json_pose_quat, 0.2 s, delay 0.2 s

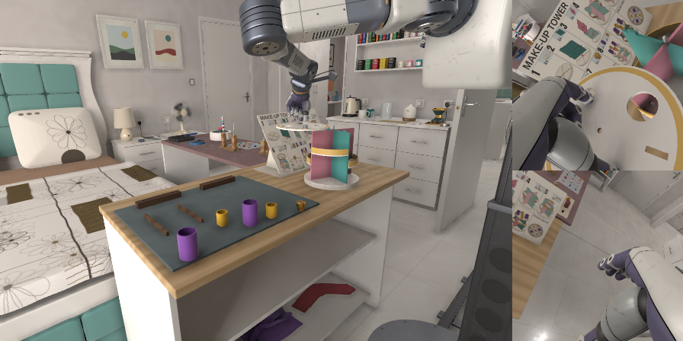R 370 -389 542, 0 0 -100, 100 0 0, 96, tips 15 -12 123, 21 106 124, 4 106 125, -13 107 122, -28 104 102. L 504 183 249, -2 -2 -100, -87 49 1, 60, tips 15 4 124, 15 -97 126, 6 -45 63, -10 -43 56, -22 -42 51. Base. Camera -324 876 403, 82 -49 -29, -51 -86 -3
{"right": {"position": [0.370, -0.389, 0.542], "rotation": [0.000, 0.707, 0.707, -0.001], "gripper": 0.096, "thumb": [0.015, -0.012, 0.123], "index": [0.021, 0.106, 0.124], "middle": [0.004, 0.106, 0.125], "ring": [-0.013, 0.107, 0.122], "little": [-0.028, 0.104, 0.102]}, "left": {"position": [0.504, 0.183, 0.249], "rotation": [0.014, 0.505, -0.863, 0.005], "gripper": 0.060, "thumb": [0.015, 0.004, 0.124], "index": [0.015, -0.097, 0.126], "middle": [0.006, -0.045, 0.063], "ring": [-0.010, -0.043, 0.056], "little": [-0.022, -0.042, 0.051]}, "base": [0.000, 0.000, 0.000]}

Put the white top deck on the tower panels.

{"right": {"position": [0.370, -0.390, 0.542], "rotation": [0.000, 0.707, 0.707, 0.000]}, "left": {"position": [0.506, 0.074, 0.261], "rotation": [0.016, 0.376, -0.926, 0.005], "gripper": 0.045, "thumb": [0.015, -0.012, 0.126], "index": [0.015, -0.083, 0.127], "ring": [-0.010, -0.044, 0.056], "little": [-0.021, -0.041, 0.051]}}
